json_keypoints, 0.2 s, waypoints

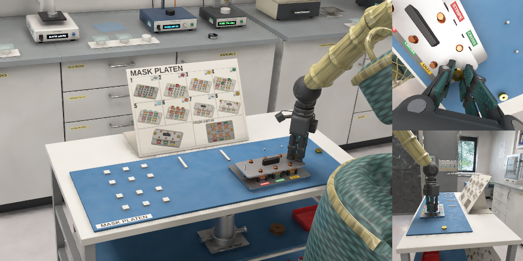R 671 -276 68, 1 1 -100, 61 -79 0, 20. Camera -551 823 963, 77 -45 -46, -48 -88 6
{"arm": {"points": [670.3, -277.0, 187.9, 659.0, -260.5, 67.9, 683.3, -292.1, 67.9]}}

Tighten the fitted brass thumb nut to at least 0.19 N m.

{"arm": {"points": [671.1, -276.6, 188.6, 656.6, -255.9, 68.6, 687.2, -295.6, 68.6]}}
